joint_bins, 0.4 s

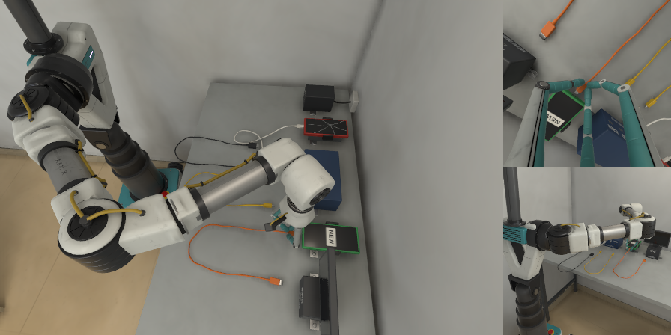R joints 105 57 -100 88 96 -88 -63, 638 -414 50, -5 1 -100, -7 100 2, 6, tips 0 -12 199, 2 5 199, -8 7 198. Torso joints 252. Base. Camera 552 -659 781, -1 54 -84, 100 -3 -3

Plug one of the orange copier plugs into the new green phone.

128 128 128 128 128 128 129 0 128 128 128 129 128 128 128 128 128 128 128 128 128
